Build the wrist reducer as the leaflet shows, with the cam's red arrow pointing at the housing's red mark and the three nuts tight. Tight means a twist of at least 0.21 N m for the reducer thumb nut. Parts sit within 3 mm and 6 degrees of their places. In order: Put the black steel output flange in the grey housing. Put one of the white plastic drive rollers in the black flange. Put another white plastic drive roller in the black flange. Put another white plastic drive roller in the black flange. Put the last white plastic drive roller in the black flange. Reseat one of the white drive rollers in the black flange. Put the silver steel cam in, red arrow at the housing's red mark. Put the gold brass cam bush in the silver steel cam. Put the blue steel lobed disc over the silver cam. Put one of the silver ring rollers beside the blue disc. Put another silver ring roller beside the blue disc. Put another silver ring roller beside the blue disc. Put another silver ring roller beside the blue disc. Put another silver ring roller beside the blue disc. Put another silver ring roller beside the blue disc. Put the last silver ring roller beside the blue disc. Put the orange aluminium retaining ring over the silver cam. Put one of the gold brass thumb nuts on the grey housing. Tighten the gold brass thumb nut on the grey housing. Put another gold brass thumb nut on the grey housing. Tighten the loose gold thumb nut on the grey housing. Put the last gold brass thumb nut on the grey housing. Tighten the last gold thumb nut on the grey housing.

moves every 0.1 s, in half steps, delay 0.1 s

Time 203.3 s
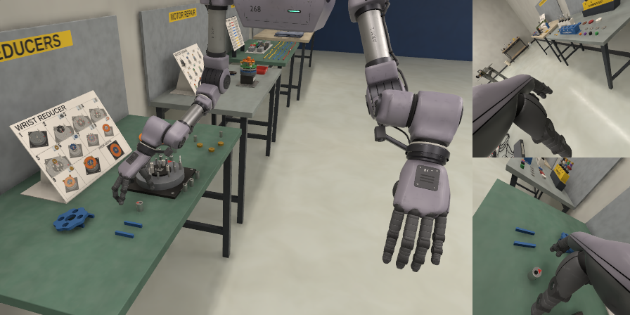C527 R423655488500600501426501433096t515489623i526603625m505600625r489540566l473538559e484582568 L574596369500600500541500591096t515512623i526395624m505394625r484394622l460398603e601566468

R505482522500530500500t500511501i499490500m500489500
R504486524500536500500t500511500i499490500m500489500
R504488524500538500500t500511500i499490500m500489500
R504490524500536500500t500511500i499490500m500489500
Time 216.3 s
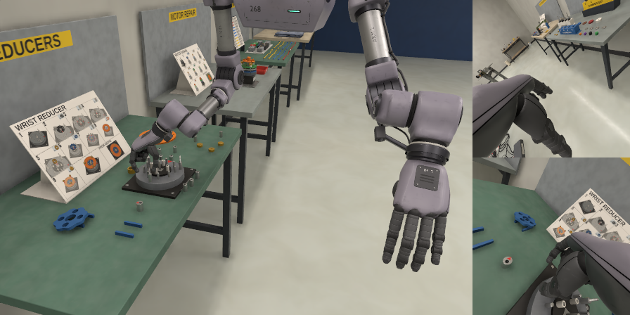C527 R427643505498600501400498492023t515519625i523571626m505544574r489540566l473538559e496580574 L574596369500600500541500591096t515512623i526395624m505394625r484394622l460398603e601566468

R491522461499464498500t500505499i499491498m500500497r500500497l500500498
R492522459498466500500t500501500i500500501m500499500r500501500l500499500
R491524461500466500500t500501500i500501500m500500501l500500501
R491526461499466498500t501506499i500497499m500500499r500500499l500500499
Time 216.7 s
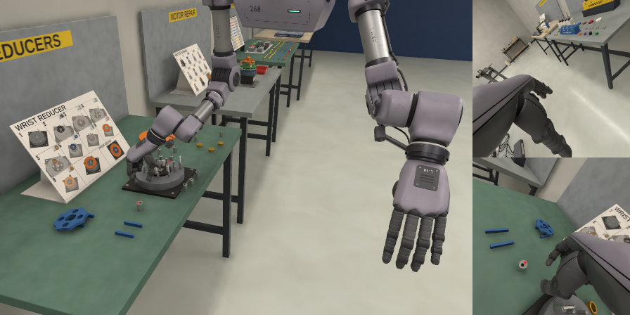C527 R425648496499600501406499466016t515523624i522566625m505543573r489540565l473537559e492581572 L574596369500600500541500591096t515512623i526395624m505394625r484394622l460398603e601566468

R492526465499468498500t500501500i500502500m500501501r500500501l500501500
R493526469500472500500
R497526479500482500500l500500501
R499522487498490500500
